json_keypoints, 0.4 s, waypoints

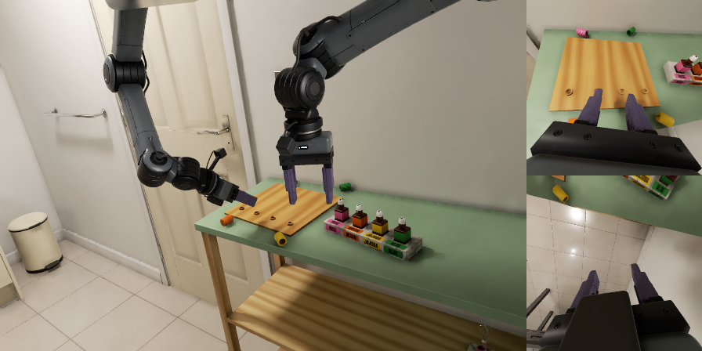R 150 -120 222, 0 0 -100, 71 -71 0, 60. L 174 239 91, 77 6 -63, 8 -100 0, 43. Base. Camera -231 -683 538, 42 83 -36, 86 -50 -14
{"right": {"points": [150.6, -120.5, 342.5, 122.0, -91.9, 222.6, 178.6, -148.5, 222.4]}, "left": {"points": [81.2, 231.2, 166.4, 176.5, 207.7, 90.6, 171.3, 270.0, 90.6]}, "base": [0.0, 0.0, 0.000]}

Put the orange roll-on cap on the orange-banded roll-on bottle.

{"right": {"points": [150.6, -120.2, 342.7, 122.1, -91.8, 222.8, 178.7, -148.3, 222.6]}, "left": {"points": [46.3, 285.0, 155.7, 128.8, 276.7, 63.6, 111.8, 336.9, 64.2]}, "base": [-0.1, 0.0, 0.000]}
